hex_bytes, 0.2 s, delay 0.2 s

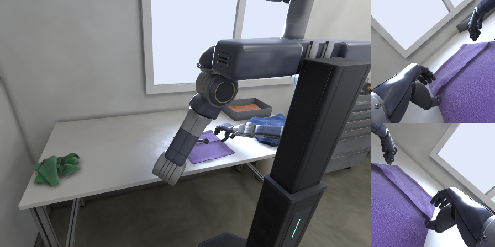R 238 651 1099, -28 89 36, -55 -45 70, 43, tips 15 18 124, 21 76 125, 4 76 125, -12 76 122, -28 79 109. L 25 651 1012, -3 89 45, 6 45 -89, 44, tips 15 -17 124, 21 -76 126, 4 -76 125, -12 -77 121, -28 -78 109. Base. Camera 1491, 2 46 89, 100 -4 0

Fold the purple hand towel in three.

84673A72991A7F980A8B08008008008008008008008008008008008008008008008668D27246ED7EF7CF8B4800800800800800800800800800800800800800800800800800800
